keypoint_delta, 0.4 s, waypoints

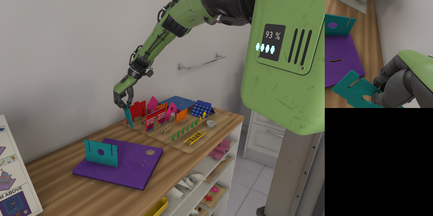R -147 401 948, 8 99 13, -93 12 -36, 0, tips 15 39 124, 24 54 126, 6 54 125, -10 42 56. Base. Camera 1439, 1 39 92, 100 -3 0

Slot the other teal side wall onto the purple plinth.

R491490443474503499483500485t501510496i499494498m500495498r500500500 B500500500
